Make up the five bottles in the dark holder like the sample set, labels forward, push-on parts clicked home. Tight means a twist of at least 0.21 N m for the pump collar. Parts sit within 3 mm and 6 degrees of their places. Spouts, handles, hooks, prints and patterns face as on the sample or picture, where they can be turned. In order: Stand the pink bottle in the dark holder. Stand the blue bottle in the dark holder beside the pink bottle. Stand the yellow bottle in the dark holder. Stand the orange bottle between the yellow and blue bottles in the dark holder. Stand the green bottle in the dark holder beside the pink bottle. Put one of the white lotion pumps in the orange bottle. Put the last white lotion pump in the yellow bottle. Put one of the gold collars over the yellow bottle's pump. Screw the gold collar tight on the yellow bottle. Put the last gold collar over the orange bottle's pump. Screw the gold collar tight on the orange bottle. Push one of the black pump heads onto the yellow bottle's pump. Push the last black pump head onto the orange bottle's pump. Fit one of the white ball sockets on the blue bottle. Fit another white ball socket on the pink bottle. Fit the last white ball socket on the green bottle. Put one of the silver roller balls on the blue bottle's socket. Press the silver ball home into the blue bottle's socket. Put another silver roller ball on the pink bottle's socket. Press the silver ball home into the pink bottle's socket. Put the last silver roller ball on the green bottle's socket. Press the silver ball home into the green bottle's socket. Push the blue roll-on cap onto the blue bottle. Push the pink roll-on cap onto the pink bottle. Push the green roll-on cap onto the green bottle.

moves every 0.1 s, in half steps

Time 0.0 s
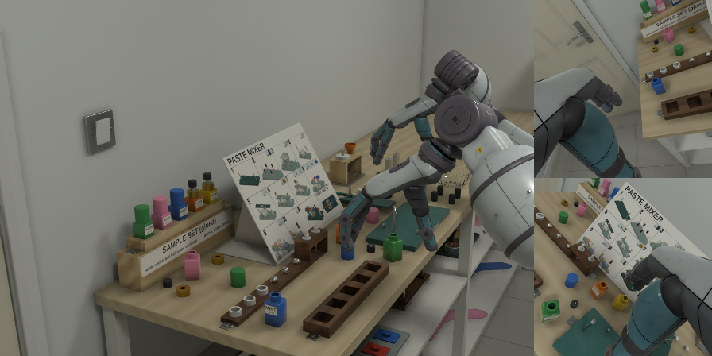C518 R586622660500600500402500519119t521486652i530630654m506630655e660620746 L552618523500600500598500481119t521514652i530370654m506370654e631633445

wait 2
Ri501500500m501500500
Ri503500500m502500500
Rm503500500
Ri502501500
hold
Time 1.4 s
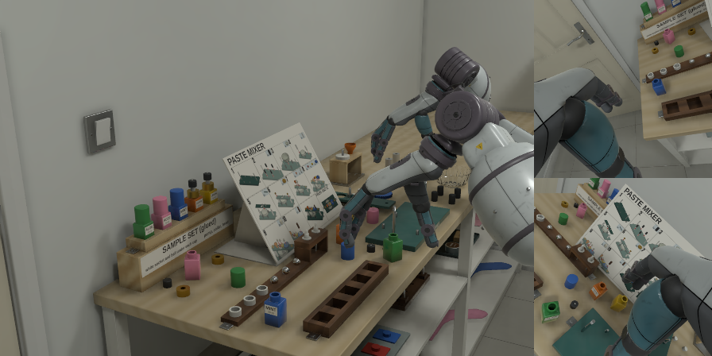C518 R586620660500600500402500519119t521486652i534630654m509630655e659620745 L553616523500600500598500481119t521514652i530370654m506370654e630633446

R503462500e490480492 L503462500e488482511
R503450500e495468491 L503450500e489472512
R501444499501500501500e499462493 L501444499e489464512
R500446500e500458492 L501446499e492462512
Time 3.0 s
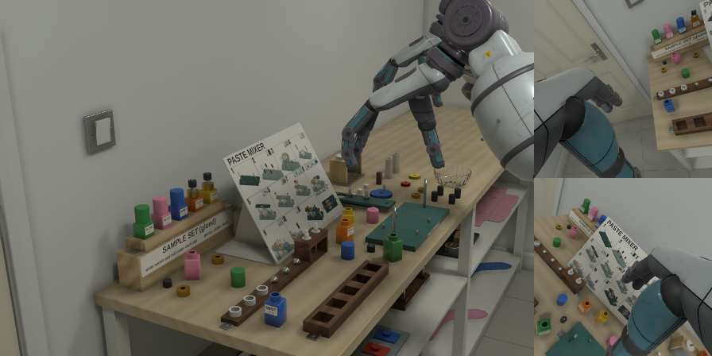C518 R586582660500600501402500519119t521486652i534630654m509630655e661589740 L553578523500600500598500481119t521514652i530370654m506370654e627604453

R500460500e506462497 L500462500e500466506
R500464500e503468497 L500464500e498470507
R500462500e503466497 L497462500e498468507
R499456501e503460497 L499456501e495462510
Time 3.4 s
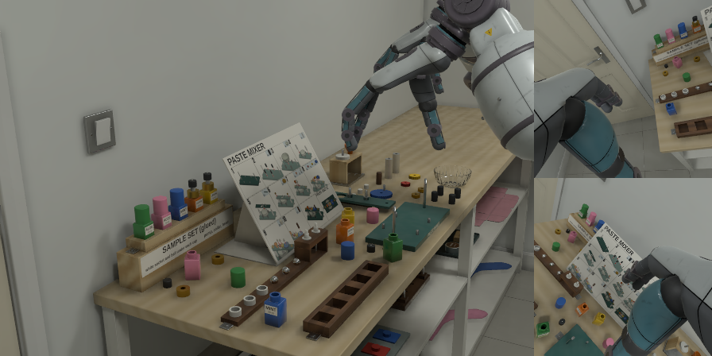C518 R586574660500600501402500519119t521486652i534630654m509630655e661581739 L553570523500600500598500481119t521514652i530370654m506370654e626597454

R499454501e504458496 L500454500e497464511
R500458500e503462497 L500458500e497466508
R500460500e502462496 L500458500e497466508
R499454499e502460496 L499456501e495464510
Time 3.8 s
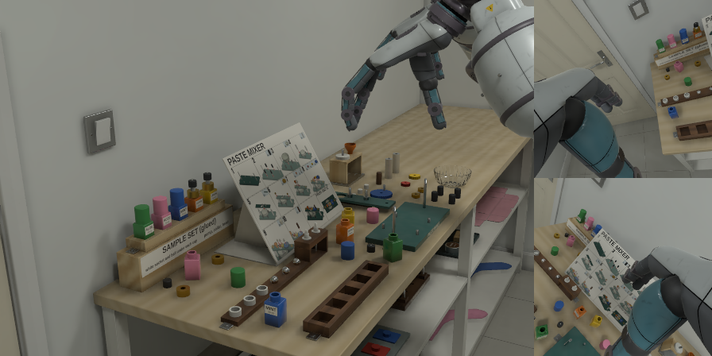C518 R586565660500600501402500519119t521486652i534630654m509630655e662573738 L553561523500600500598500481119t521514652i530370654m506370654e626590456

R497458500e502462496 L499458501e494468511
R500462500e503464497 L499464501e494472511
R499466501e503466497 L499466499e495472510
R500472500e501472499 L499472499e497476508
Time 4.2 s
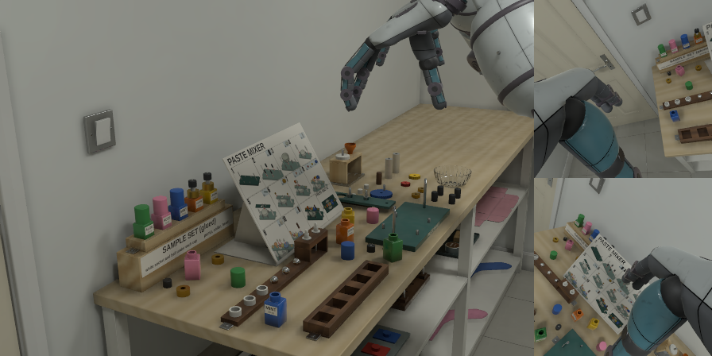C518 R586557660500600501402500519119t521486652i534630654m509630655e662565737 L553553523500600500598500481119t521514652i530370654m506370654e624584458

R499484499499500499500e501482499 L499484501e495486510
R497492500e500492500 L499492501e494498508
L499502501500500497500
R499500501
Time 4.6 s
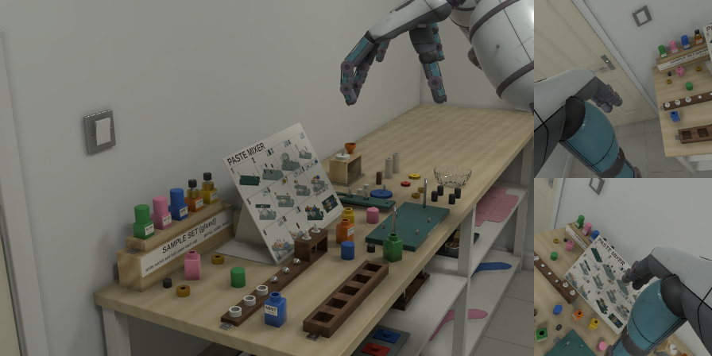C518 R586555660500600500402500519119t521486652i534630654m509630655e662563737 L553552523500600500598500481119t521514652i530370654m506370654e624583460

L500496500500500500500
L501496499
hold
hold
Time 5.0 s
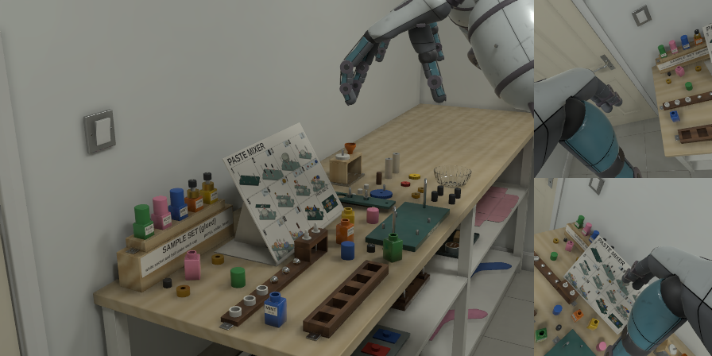C518 R586555660500600500402500519119t521486652i534630654m509630655e662563737 L553551523500600500598500481119t521514652i530370654m506370654e623583460

R500500497
R500502494499498499500
R502506490494498497500
R503508489492498497500e507498505
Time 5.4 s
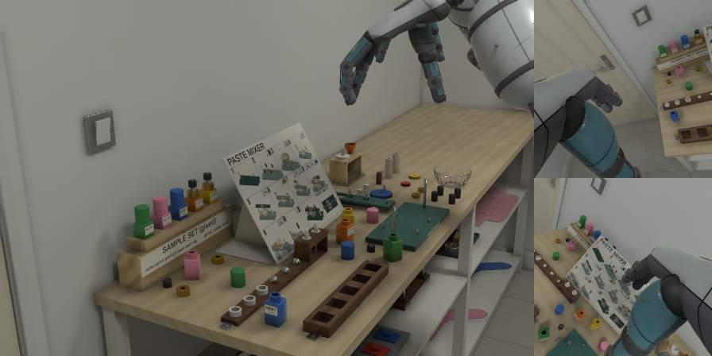C518 R586555659501600499402502518119t521486652i534630654m509630655e662564737 L552551523500600500598500481119t521514652i530370654m506370654e623583460

R504510486492496497500e507498505
R507510483490496495500e508498506
R508514479488496495500e507500505
R508514476486496494500e514496509
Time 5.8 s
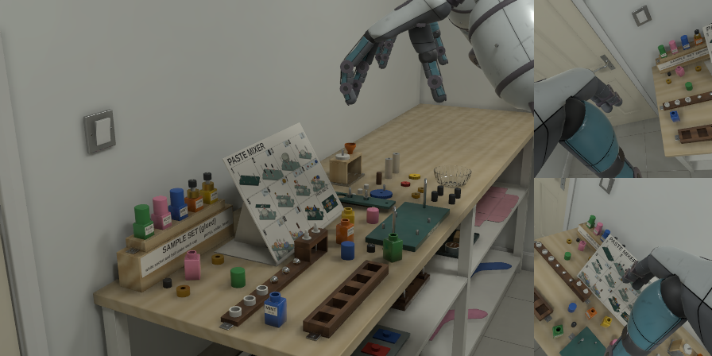C518 R587558655505600492401506515119t521486652i534630654m509630655e664563738 L552551523500600500598500481119t521514652i530370654m506370654e624582460

R510516472483494491500e511502509
R513516470481494491500e511504509
R516514467478496490500e515500511
R519518464475496487500e516502512
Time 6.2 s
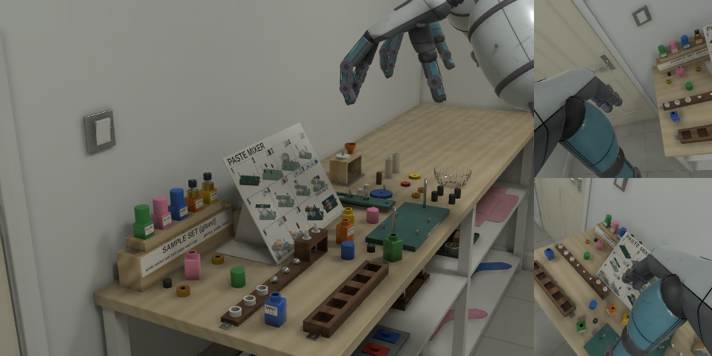C518 R590561649511597480401514510119t521486652i534630654m509630655e666563740 L552551523500600500598500481119t521514652i530370654m506370654e623583460

R522516461474496486500e515502511
R523512460471496483500e516502512
R525512459470498481500e516504512
R526508457466500480500e519500512
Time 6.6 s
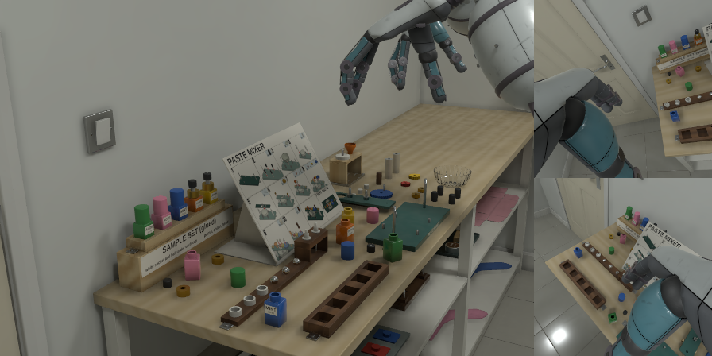C518 R595564640523590462404526504119t521486652i534630654m509630655e669564742 L552551523500600500598500481119t521514652i530370654m506370654e623583460

R528504456464502478500e521502514
R531498456462502475500e521504514
R531494456459504472500e521506514
R528488459458506471500e525502515
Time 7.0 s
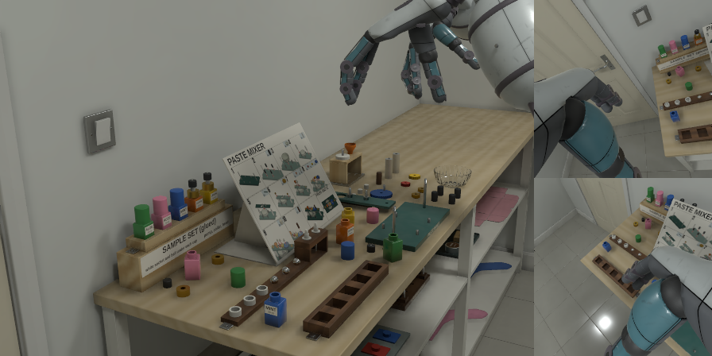C518 R602563629536572440409542497119t521486652i534630654m509630655e673564744 L552551523500600500598500481119t521514652i530370654m506370654e623583460

R525482462455510468500e526506517
R524476464454512466500e528504516
R520466468451514463500e526504514
R513462475450516459500e528508516
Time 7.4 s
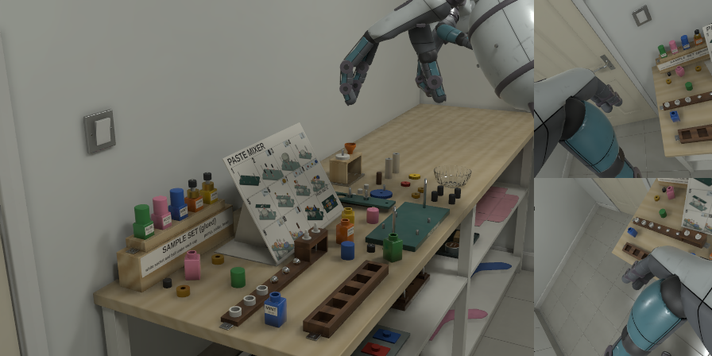C518 R607557621543540419421559487119t521486652i534630654m509630655e678564748 L552551523500600500598500481119t521514652i530370654m506370654e623583460

R504456480450518456500e528506516
R495458488450520456500e532506517
R486466494450520459500e533502516
R478494496454522466500e539504519
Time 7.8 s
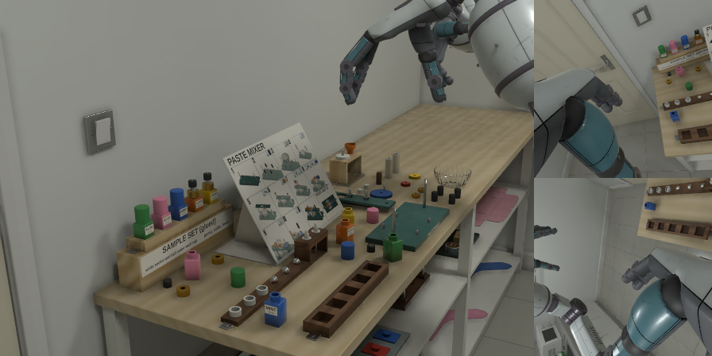C518 R606547617537497407438574473119t521486652i534630654m509630655e684565751 L552551523500600500598500481119t521514652i530370654m506370654e623583460

R469516490462526473500e535494515
R463516482469534469500e525490510
R459504481471538459500
R461488484471538453500
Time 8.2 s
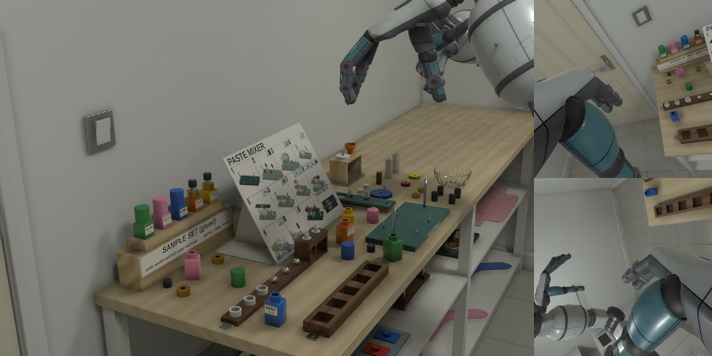C518 R598547614512468406449579466119t521486652i534630654m509630655e688564752 L552551523500600500598500481119t521514652i530370654m506370654e623582460

R462484488470536452500
R465480494467532452500e503484497
R463482498463530450500e499492499
R460482504459530448500e497490497
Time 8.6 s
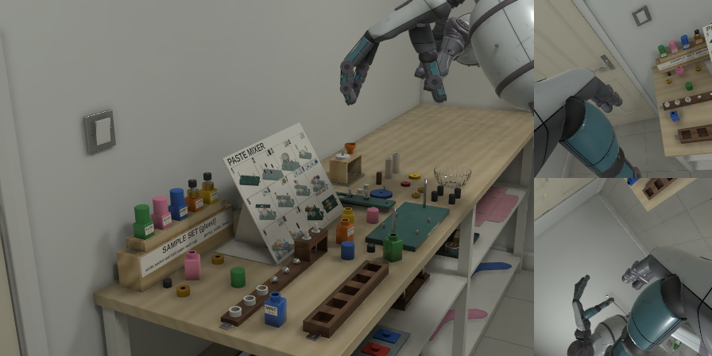C518 R589543613477449417469585456119t521486652i534630654m509630655e689562752 L553551523500600500598500481119t521514652i530370654m506370654e623583460

R459480508454528449500e493484493
R458482511452526449500e493482493
R458482513449526449500
R459488518446524449500e488490492
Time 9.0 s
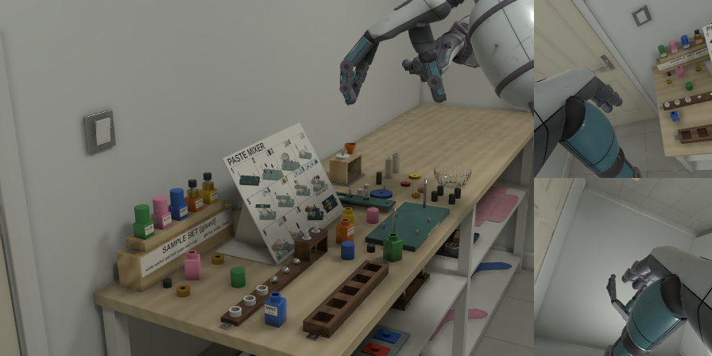C518 R578539617443440444488573433119t521486652i534630654m509630655e687559751 L552551523500600500598500481119t521514652i530370654m506370654e623583460

R462490521442522450500e486488491
R465496524439522453500e484488488
R469498522437520454500e486486491
R472504525437518457500e488484489
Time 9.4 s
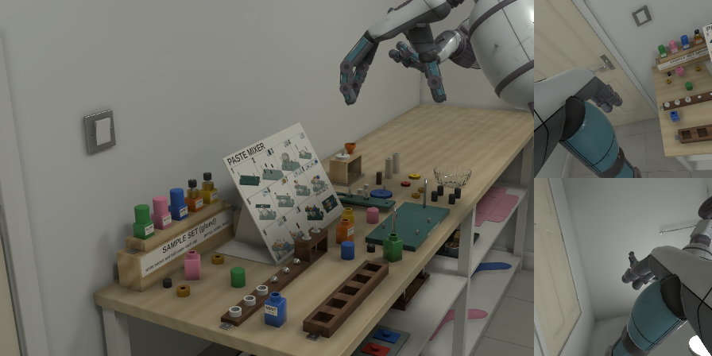C518 R570538623417448480495542409119t521486652i534630654m509630655e684556749 L552551523500600500598500481119t521514652i530370654m506370654e623583460

R476502527434518460500e488482489
R478500533430518464500e488484489
R481490544428522468500e488488489
R484482557429526475500e493486493
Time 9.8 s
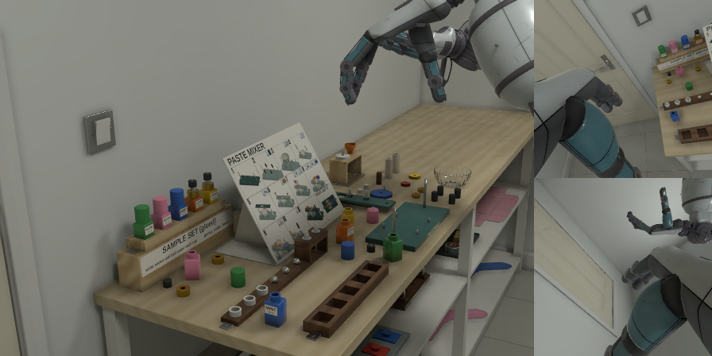C518 R565538632406470513488496401119t521486652i534630654m509630655e682553747 L552551523500600500598500481119t521514652i530370654m506370654e623583460

R491472567432530481500e496484493
R496468573436532485500e499486496
R503470578440534490500e499488496
R510474580444534491500e500492497
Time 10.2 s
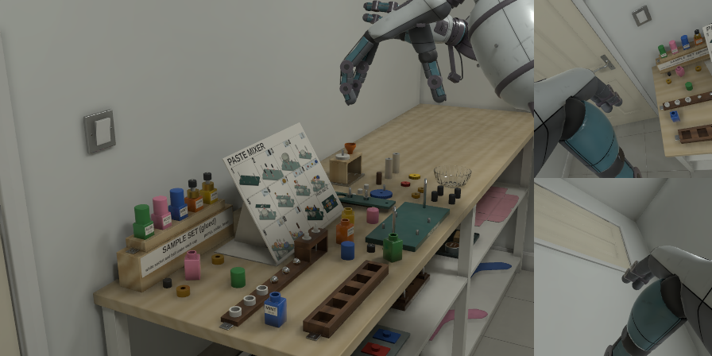C518 R564534648409494542465456418119t521486652i534630654m509630655e682551746 L552551523500600500598500481119t521514652i530370654m506370654e623583460

R516482577445534493500e500490497
R520488576445534493500e499490496
R526492571446536494500e496488496
R527496562445534490500e493486493
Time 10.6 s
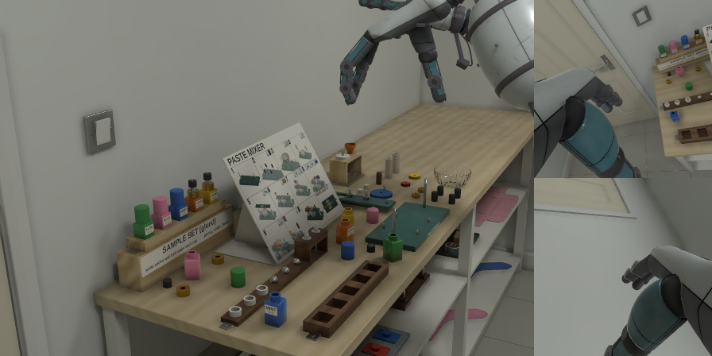C518 R568532664422518560446431451119t521486652i534630654m509630655e682549745 L552551523500600500598500481119t521514652i530370654m506370654e623582460

R519498539450524483500e488490489
R507498510457510479500e481496488
R497500484464498476500e475502487
R491502475469492474500e477500486
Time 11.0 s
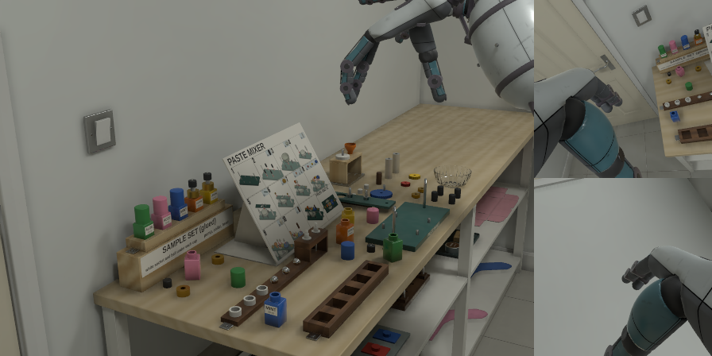C518 R571533668432547556433429479119t521486652i534630654m509630655e679548743 L553551523500600500598500481119t521514652i530370654m506370654e623582460

R493508477470492473500e479502489
R495514486469496474500e481506491
R499524493469500471500e481512493
R503532500470502470500
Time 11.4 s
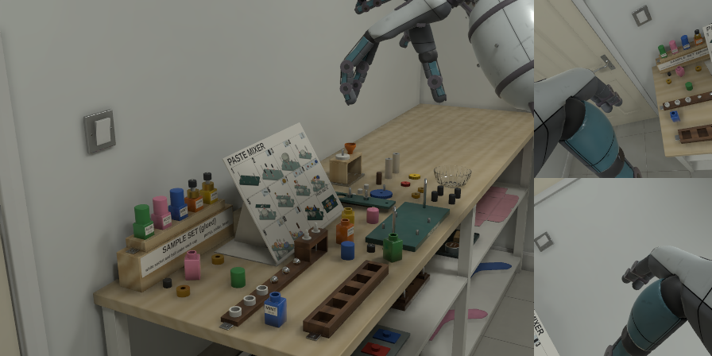C518 R570537663442570541421440491119t521486652i534630654m509630655e675549741 L553551523500600500598500481119t521514652i530370654m506370654e623583460

R508532503470506470500
R512536505472508472500
R514534504475508472500
R515530502477506472500e486514496
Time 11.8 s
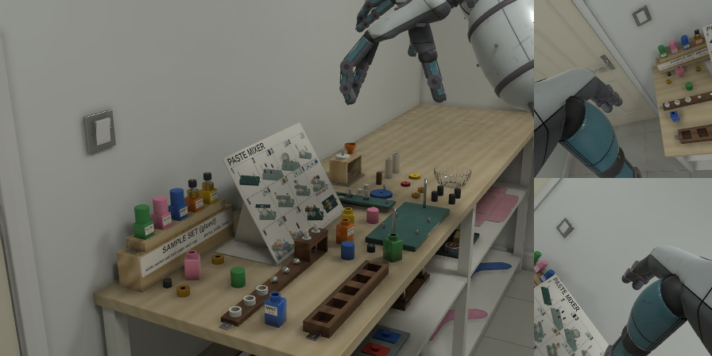C518 R573545664460587528410457506119t521486652i534630654m509630655e673551741 L552551523500600500598500481119t521514652i530370654m506370654e623583460

R518528500477506472500
R517526498479506473500
R519522497483504475500
R519516497486504478500
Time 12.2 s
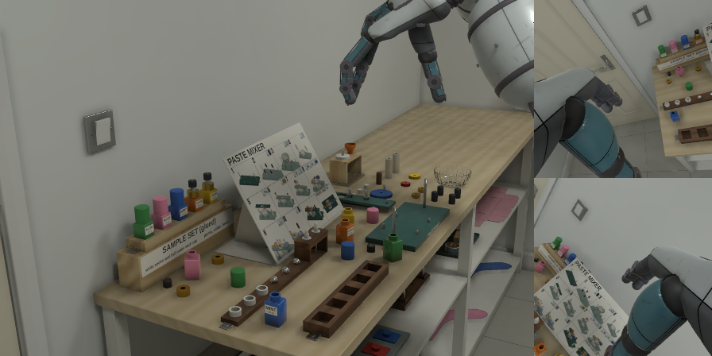C518 R578551663478596515404475514119t521486652i534630654m509630655e671553740 L552551523500600500598500481119t521514652i530370654m506370654e623583460

R519514497485504481500
R517512495487502482500
R516510497488502484500
R514508498489502485500
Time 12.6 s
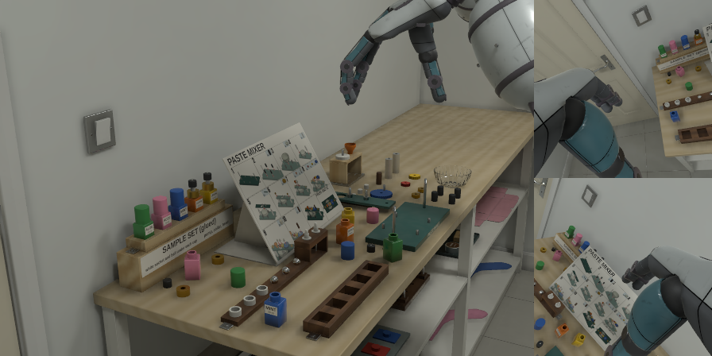C518 R582554661490599506402489517119t521486652i534630654m509630655e670554740 L552551523500600500598500481119t521514652i530370654m506370654e623583460

R511506498491502487500e492508497
R511506498493500490500e493510498
R509504498495500491500
R507502499496500493500
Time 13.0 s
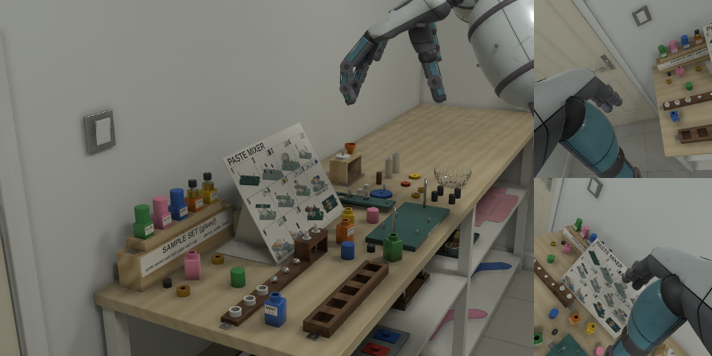C518 R584555661498600501402498518119t521486652i534630654m509630655e669556740 L552551523500600500598500481119t521514652i530370654m506370654e623583460

hold
R503502500
R501500499
hold
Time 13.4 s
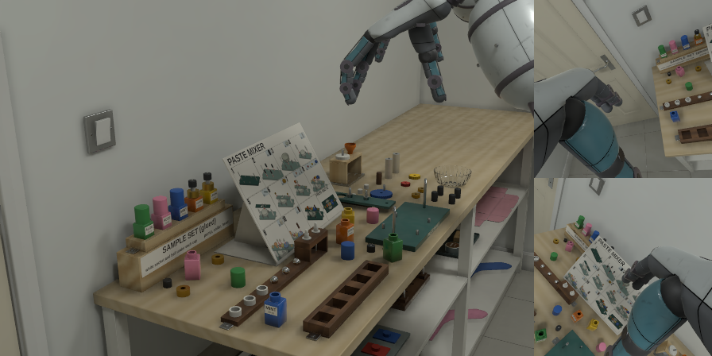C518 R585555661500600500402500518119t521486652i534630654m509630655e669556740 L552551523500600500598500481119t521514652i530370654m506370654e623583460

hold
hold
R500500500499500499500
B501502501
B502506501
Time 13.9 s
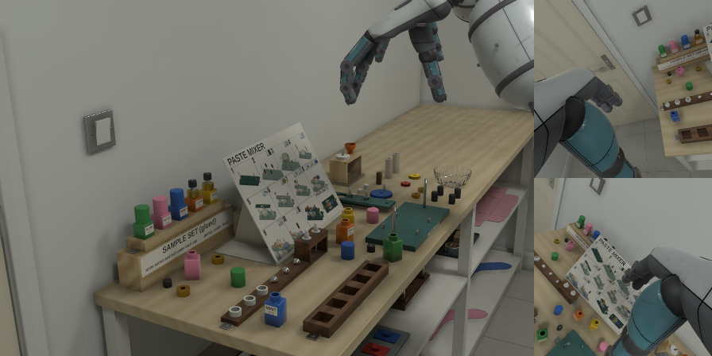C518 R585555660501600499402501518119t521486652i534630654m509630655e668556739 L552551523500600500598500481119t521514652i530370654m506370654e623583460

B504510502
B506513503
B507516504
B508520505
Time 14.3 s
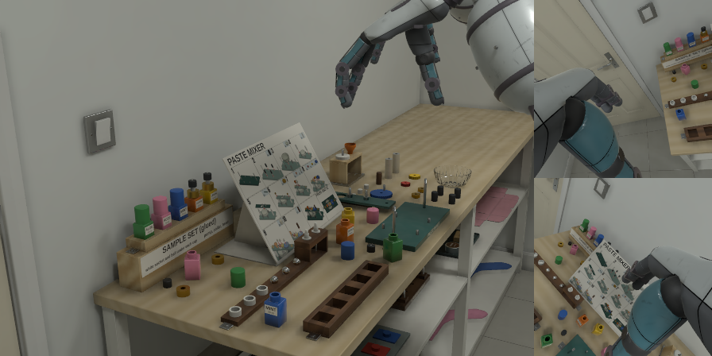C518 R581555653501600500402501517119t521486652i534630654m509630655e664556734 L549551516500600500598500482119t521514652i530370654m506370654e621583454

B509523505
B511526506
B512528507
B513531508
